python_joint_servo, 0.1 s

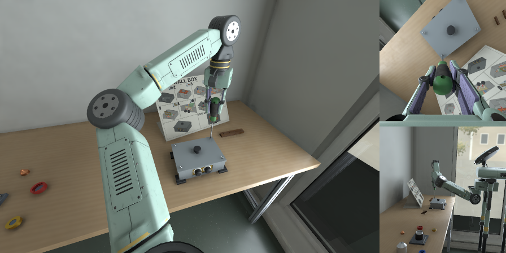R joints -18 113 67 84 68 114 143, 657 -240 231, 0 0 -100, 62 78 0, 31. Torso joints 598. Base. Head -16 37. Camera 239 -23 491, 77 -21 -61, -27 -96 0
arm.servo_j([-0.305, 1.969, 1.163, 1.466, 1.181, 1.985, 2.489])
arm.gripper.move(0.031)
torso.move(0.598)
base.move(0.000, 0.000, 0.000)
head.move(-0.272, 0.652)

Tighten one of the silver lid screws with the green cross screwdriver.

arm.servo_j([-0.323, 2.013, 1.143, 1.446, 1.145, 2.006, 2.391])
arm.gripper.move(0.000)
head.move(-0.271, 0.652)
